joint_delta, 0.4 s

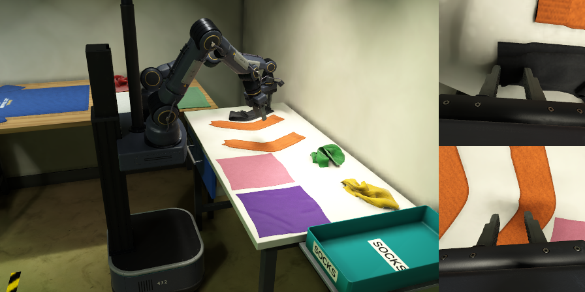R joints -4 27 9 108 -39 35 24, 505 -140 932, 33 9 -94, 25 -97 0, 39. L joints 4 74 10 28 -30 79 -59, 691 232 833, 0 0 -100, -89 -45 0, 36. Torso joints 486. Base. Camera -124 -1621 1568, 25 86 -44, 96 -28 1

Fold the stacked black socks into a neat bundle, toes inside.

L505516498498499485500497 B500500500
